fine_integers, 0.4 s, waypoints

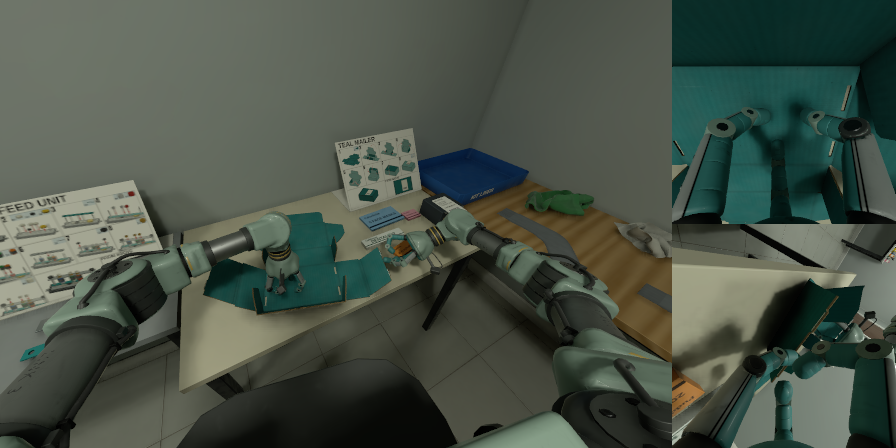R 522 -303 852, 8 84 -53, 5 53 85, 16, tips 0 10 140, 16 9 108, -17 9 109. L 534 15 819, 1 -1 -100, -41 91 -1, 42, tips 0 30 148, 23 -13 148, -21 -22 147. Base. Camera 104 -26 1412, 74 -19 -65, -25 -97 0
52172,-30344,85231,1335,27083,14915,1581,0,970,14030,1643,917,10805,-1681,926,10863,53386,1473,81860,-6660,30651,-144,4183,0,2973,14750,2299,-1265,14761,-2134,-2219,14735,0,0,0

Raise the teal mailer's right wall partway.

52494,-27778,87289,1280,27109,14941,1118,0,-332,14900,1653,918,10797,-1691,928,10855,53199,1761,80529,-6638,30683,40,4330,0,3025,14829,2275,-859,14826,-2222,-2564,14846,6,-1,0
